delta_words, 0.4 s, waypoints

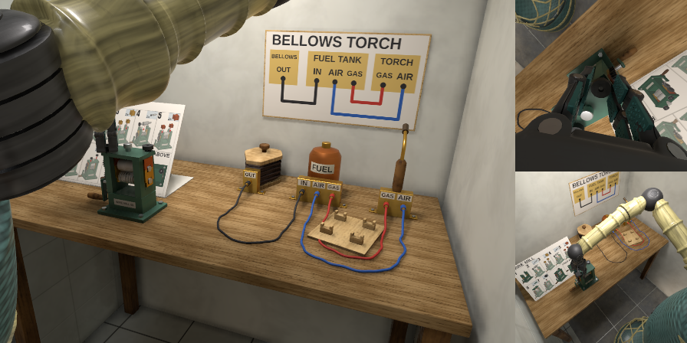R -390 275 956, 0 100 0, -32 0 95, 33. Base. Camera 474, 1 34 94, 100 -3 0

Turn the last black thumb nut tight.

R up 1 ccw 49 B500500500
